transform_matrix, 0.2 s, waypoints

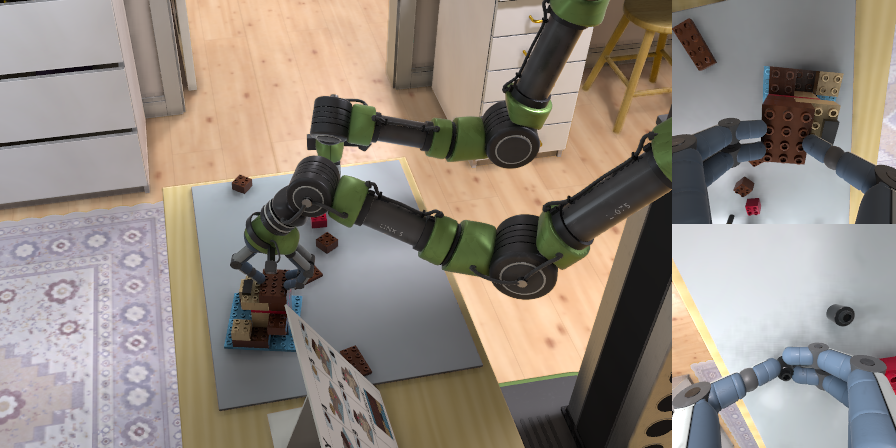R 489 -375 15, 0 0 -100, 13 99 0, 5, tips 0 -12 128, 12 8 128, -12 14 131. L 649 -22 114, 0 0 -100, 97 -24 0, 33, tips 0 26 129, 12 -24 130, -12 -24 130. Base. Camera 733 989 1200, -14 -72 -68, -98 19 0
right matrix: -0.991 0.133 0.000 0.489 0.133 0.991 -0.001 -0.375 0.000 -0.001 -1.000 0.015; gripper: 0.005; thumb: 0.000 -0.012 0.128; index: 0.012 0.008 0.128; middle: -0.012 0.014 0.131
left matrix: 0.244 0.970 -0.002 0.649 0.970 -0.244 0.005 -0.022 0.004 -0.003 -1.000 0.114; gripper: 0.033; thumb: 0.000 0.026 0.129; index: 0.012 -0.024 0.130; middle: -0.012 -0.024 0.130
base: 0.000 0.000 0.000

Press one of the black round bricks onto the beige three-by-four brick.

right matrix: -0.991 0.133 0.000 0.490 0.133 0.991 -0.001 -0.375 0.000 -0.001 -1.000 0.015; gripper: 0.000; thumb: 0.000 -0.008 0.126; index: 0.012 0.007 0.127; middle: -0.012 0.006 0.127
left matrix: 0.244 0.970 -0.010 0.649 0.970 -0.244 0.007 -0.022 0.004 -0.012 -1.000 0.112; gripper: 0.018; thumb: 0.000 0.014 0.125; index: 0.012 -0.012 0.124; middle: -0.012 -0.013 0.125
